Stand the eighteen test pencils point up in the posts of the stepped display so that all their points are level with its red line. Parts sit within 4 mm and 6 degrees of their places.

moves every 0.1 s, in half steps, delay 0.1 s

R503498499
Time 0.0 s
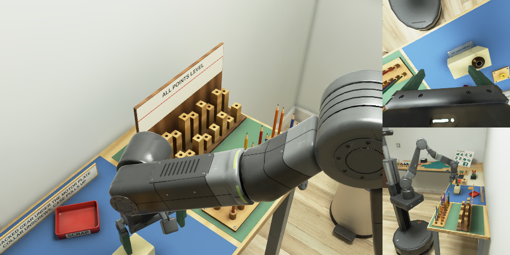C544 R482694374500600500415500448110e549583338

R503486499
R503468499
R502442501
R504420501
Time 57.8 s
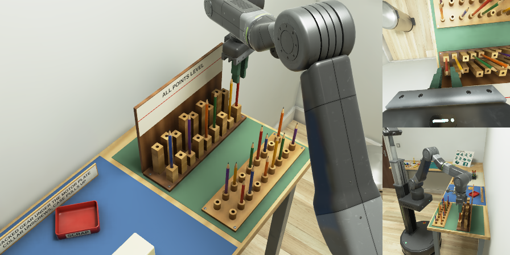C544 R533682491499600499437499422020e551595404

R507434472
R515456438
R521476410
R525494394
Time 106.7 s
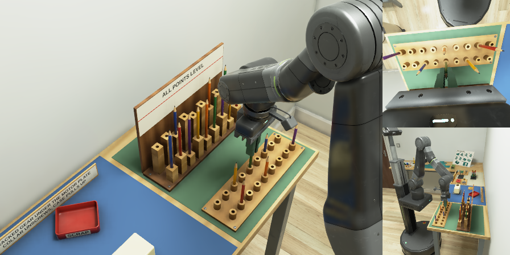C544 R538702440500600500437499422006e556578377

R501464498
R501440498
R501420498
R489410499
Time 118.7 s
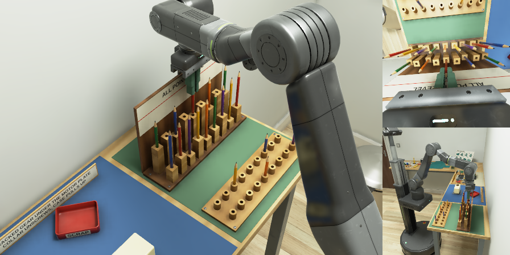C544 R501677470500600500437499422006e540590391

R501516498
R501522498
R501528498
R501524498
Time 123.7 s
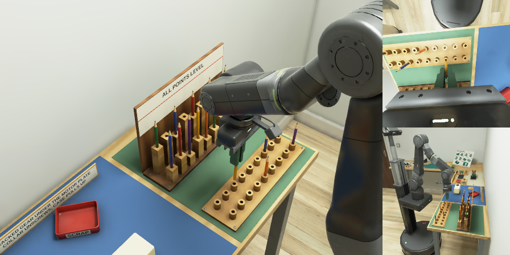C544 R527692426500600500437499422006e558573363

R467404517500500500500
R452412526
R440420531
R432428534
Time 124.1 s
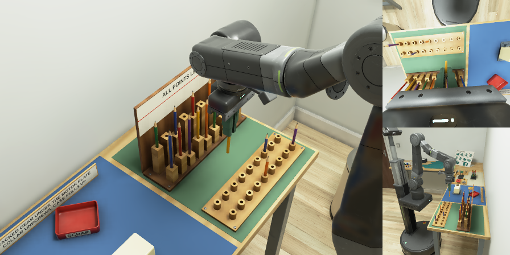C544 R520671430500600500437500422006e562572357

R426438537
R422448542
R416460546
R413474547
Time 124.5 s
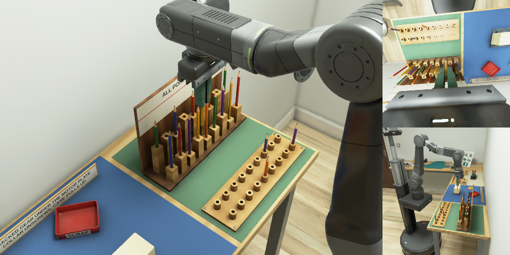C544 R505657438500600499437500422006e554574364

R419500543
R434532535
R458562522
R480582508
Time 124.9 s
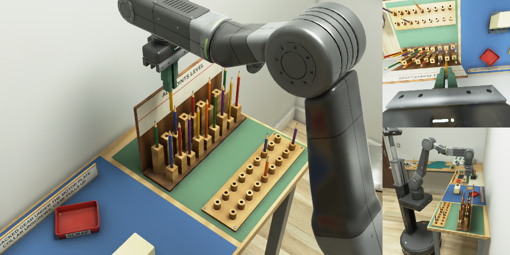C544 R487657447500600499437500422006e541581374

R496582500
R503564499
R503542499
R503522499
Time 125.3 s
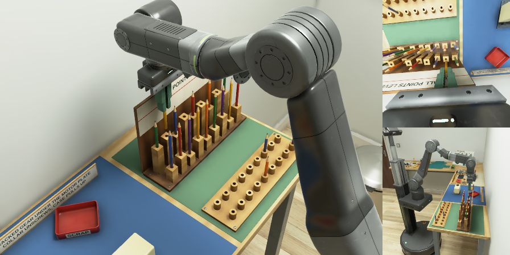C544 R484674449500600499437499422006e536585378

R501510498
hold
hold
hold
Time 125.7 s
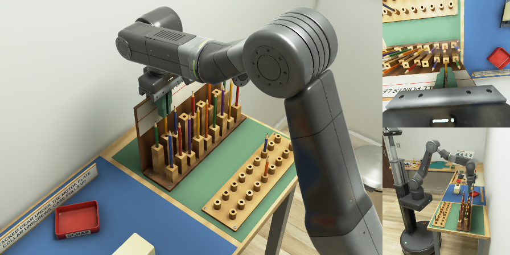C544 R484677449500600500437499422006e535585379

hold
hold
R503498499
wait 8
R504504497
R504508497
R503512499
R501516498
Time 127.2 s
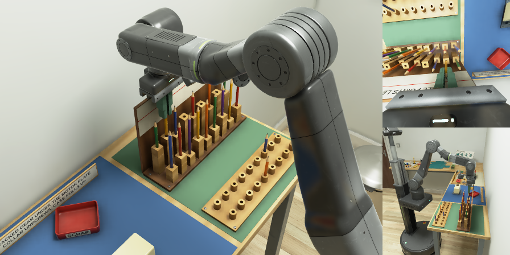C544 R485678449500600500437499422006e535585379

R501522498
R501528498
R503524499
R503516499
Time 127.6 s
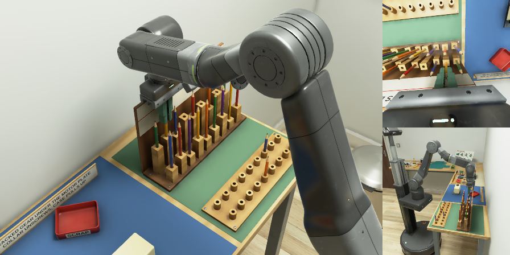C544 R485683449500600499437499422006e534587380

R501508498
R501502498
hold
hold
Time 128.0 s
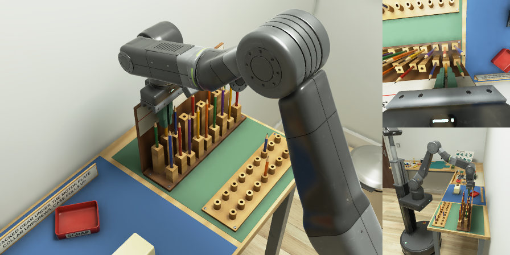C544 R485685449500600500437499422006e534587380

R503498499500500500514
hold
hold
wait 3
R501486498
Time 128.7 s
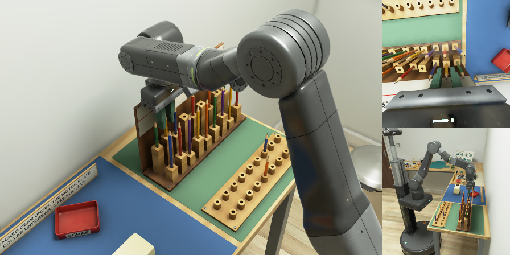C544 R485685449500600499437499422020e534587380

R501464498
R503436499
R509416500
R530414503
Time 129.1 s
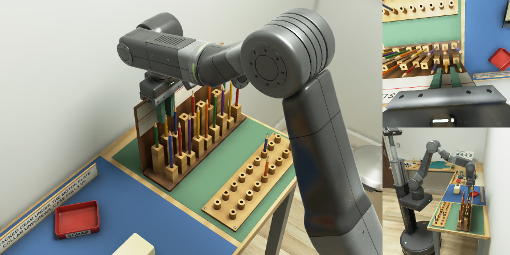C544 R485678449500600500437499422020e536585379

R561430507
R586452511
R600472513
R607490514
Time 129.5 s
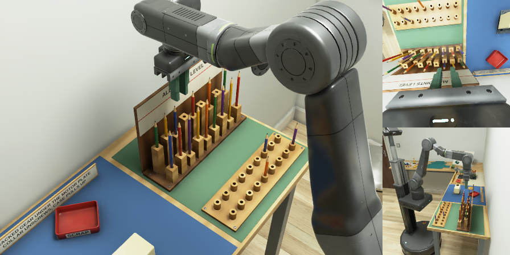C544 R496663450499600500437499422020e544580375

R608502515
R607508514
R606514511
R606520511
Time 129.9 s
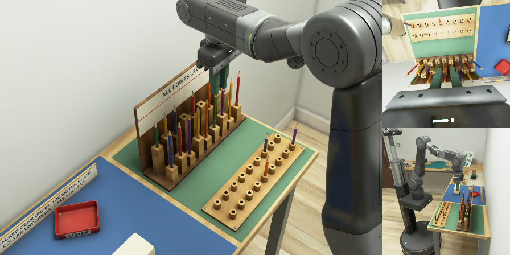C544 R519663454499600499437499422020e555577373

R605526513
R602532514
R599536512
R597542511
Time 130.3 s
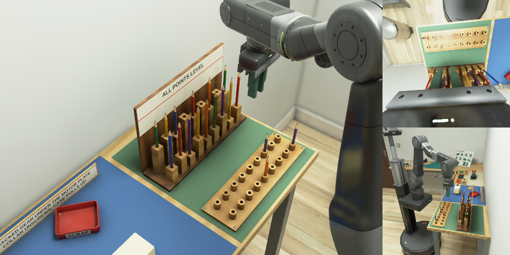C544 R542669457499600499437499422020e562576373

R595550511
R586560511
R573572509
R555584507
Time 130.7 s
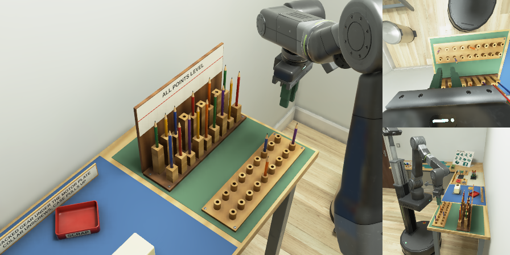C544 R562680460499600499437499422020e567577379

R530592501
R512586499
R501566498
R499542497
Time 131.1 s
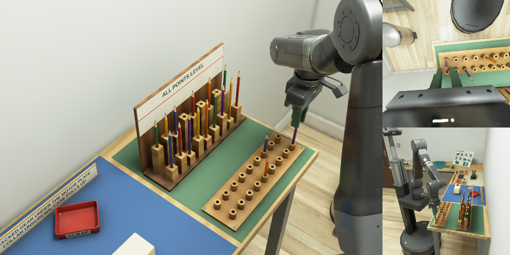C544 R570699461499600499437499422020e568582390

R499522497
R499510497
hold
hold
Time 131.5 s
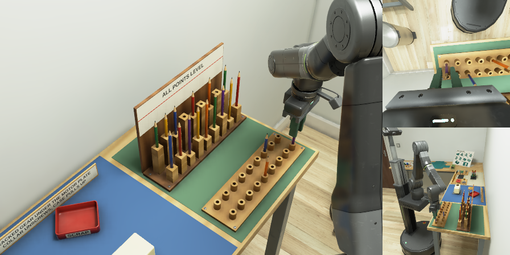C544 R570706461500600499437499422020e567584393

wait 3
R500498496
hold
R499498497
hold
hold
R499500497500500500480
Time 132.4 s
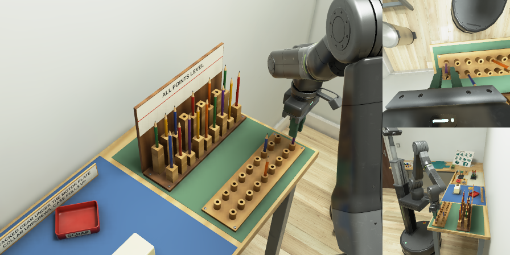C544 R570706461500600499437499422020e567584393

hold
hold
hold
hold
hold
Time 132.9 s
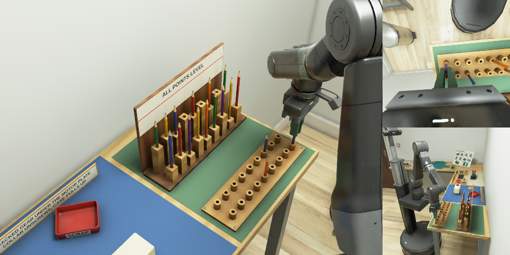C544 R570706461500600499437499422006e567584393

R499494497
R499476497
R499452497
R499426497
R495408502
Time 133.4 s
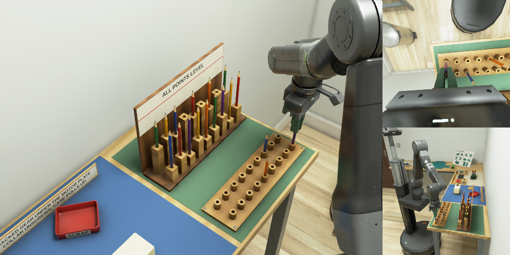C544 R570701461500600499437499422006e567582390

R480404508
R464408518
R452416526
R442422532
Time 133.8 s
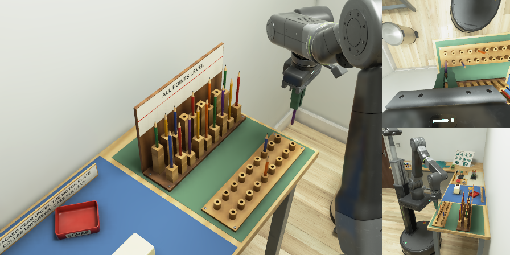C544 R566681463500600500437499422006e568578382

R436430536
R431436537
R427442540
R424448541
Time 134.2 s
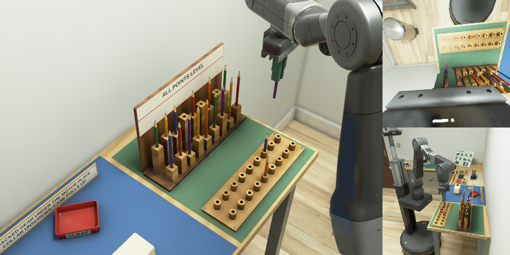C544 R552665471500600499437499422006e563579384

R421456544
R418464545
R415478547
R417494547
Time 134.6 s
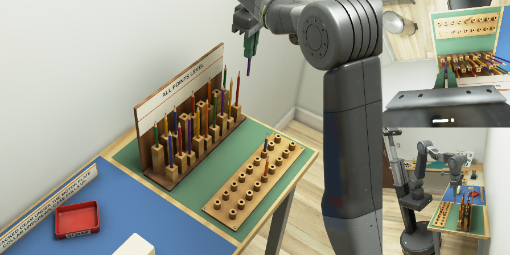C544 R535656481500600499437499422006e555585392

R431520537
R449546526
R473570514
R489582504
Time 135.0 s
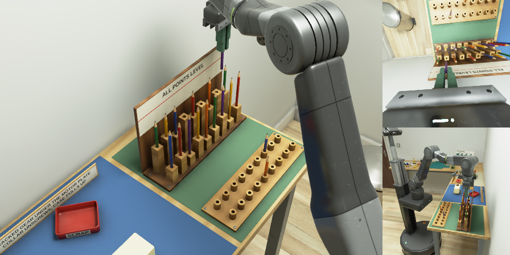C544 R520660490500600499437499422006e546594402

R498570499
R501548498
R502528496
R502514496
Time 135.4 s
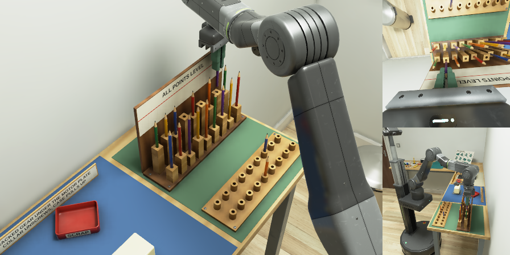C544 R518675491500600499437499422006e544597404

hold
hold
hold
R499504497
R499510497
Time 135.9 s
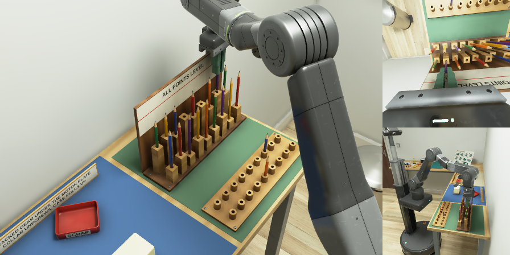C544 R518677491500600499437499422006e544597404

R501512498
R501514498
R501522498
R501528498
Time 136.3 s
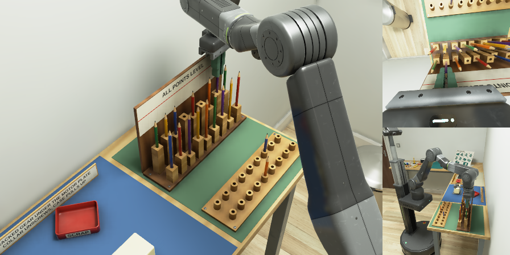C544 R518679491500600499437499422006e544598405

R501524498
R499516497
R499508497
hold
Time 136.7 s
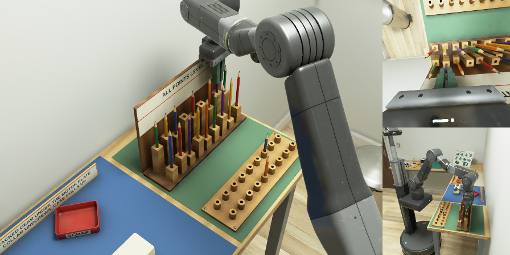C544 R518685491500600499437499422006e543599406

hold
R501498498500500500514
hold
hold
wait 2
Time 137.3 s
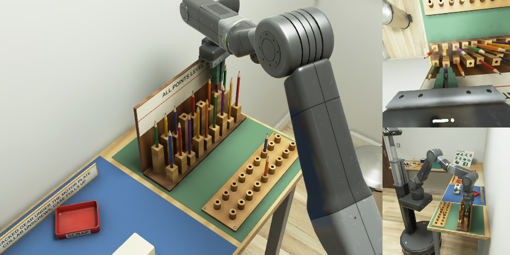C544 R518685491500600499437499422018e543599406

hold
R502494496
R502474496
R500452496
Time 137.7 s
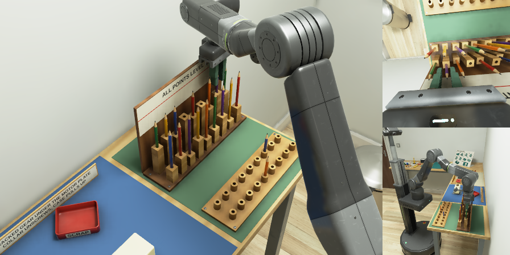C544 R518685491500600499437499422020e543599406

R501432494
R506424487
R518438462
R532462435
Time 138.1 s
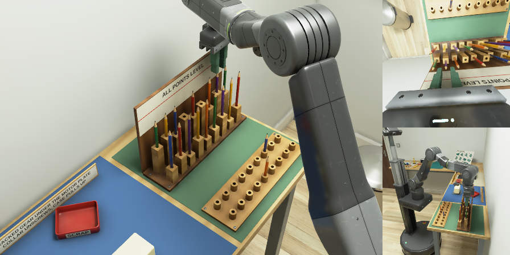C544 R519672490500600499437499422020e545595403

R541488415
R546508406
R546520405500500500500
R546526406
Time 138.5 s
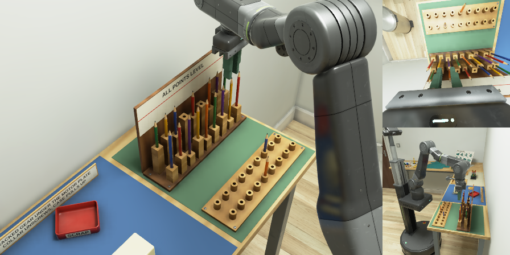C544 R527669473500600500437499422020e552584388

R546534409
R546540411
R543546412
R541550415
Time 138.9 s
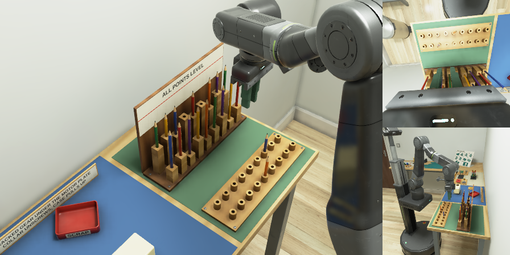C544 R537676454499600500437499422020e560576374

R539558421
R535568428
R525578448
R515582469
